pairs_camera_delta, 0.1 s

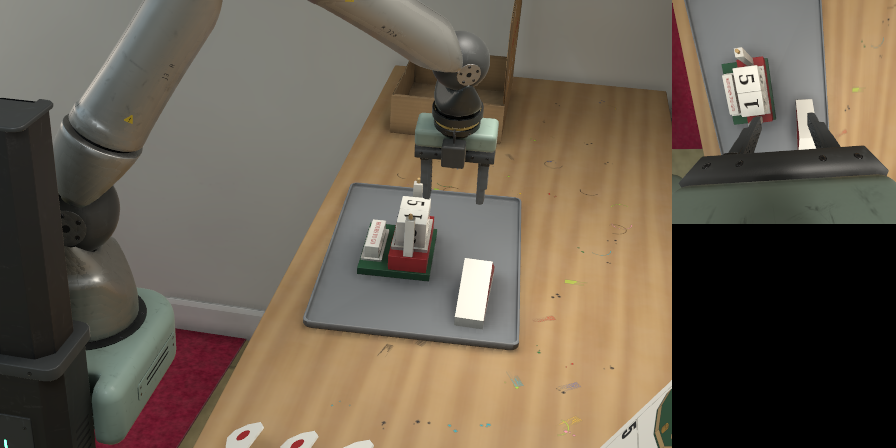R 171 -47 1511, 4 75 66, 98 10 -17, 66. Base. Camera 805, 2 -88 -47

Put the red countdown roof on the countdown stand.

position x=+9 y=+31 z=-18 rotation rx=+9.0 ry=+1.4 rz=-1.1 | base forward=+0 left=+0 turn_left=+0.0
